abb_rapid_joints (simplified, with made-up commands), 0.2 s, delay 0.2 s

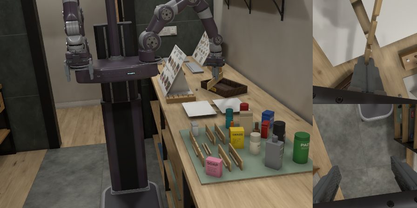R joints -5 -6 17 129 0 40 5, 307 -165 316, 0 0 -100, 0 100 0, 94. L joints 97 33 18 105 2 25 47, 21 558 165, 2 -2 -100, -57 -82 0, 5. Torso joints 854. Base. Camera 1832 34 705, -94 9 -34, 12 99 -7
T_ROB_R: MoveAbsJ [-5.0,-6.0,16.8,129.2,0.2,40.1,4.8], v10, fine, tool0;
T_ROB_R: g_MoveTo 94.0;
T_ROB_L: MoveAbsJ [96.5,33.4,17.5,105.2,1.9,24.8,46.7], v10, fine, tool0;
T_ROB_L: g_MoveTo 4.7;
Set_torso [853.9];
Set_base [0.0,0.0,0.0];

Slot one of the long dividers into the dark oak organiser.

T_ROB_R: MoveAbsJ [-5.0,-6.0,16.8,129.2,0.0,40.0,5.0], v10, fine, tool0;
T_ROB_L: MoveAbsJ [110.4,45.3,13.5,89.5,-0.1,32.1,63.3], v400, fine, tool0;
T_ROB_L: g_MoveTo 0.0;
